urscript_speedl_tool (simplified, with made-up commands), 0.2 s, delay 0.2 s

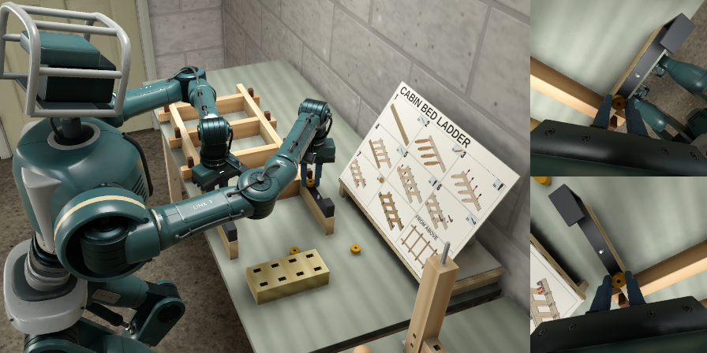R 120 886 1149, 1 100 0, -100 1 -6, 23. L -118 885 1064, 0 100 0, -77 0 -64, 24. Base. Camera 964, 0 60 80, 100 0 0

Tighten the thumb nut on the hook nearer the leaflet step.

right: speedl(in_tool([0.000, 0.000, 0.000, 0.01, 0.00, -0.12]), a=5)
right: rq_move(166)
left: speedl(in_tool([-0.003, 0.003, 0.000, 0.00, 0.00, -0.10]), a=5)
left: rq_move(165)
set_base([0.000, 0.000, 0.00])
